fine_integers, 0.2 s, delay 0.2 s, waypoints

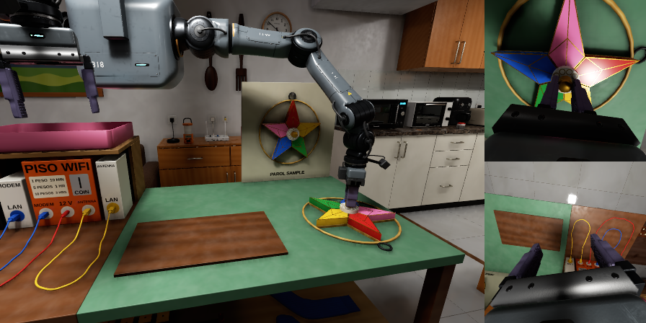R 458 36 377, 2 6 -100, 42 -91 -4, 94. L 203 731 62, 0 0 -100, 94 -33 0, 27. Base. Camera 885 326 396, -96 6 -27, 6 100 0
45826,3586,37735,-30153,-6636,-537,9400,20337,73094,6246,-25624,-18099,1,2731,0,0,0

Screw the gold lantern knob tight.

45851,3562,37718,-30155,-6636,-536,9400,20321,73062,6116,-31041,-4579,-27,1954,16,-8,1
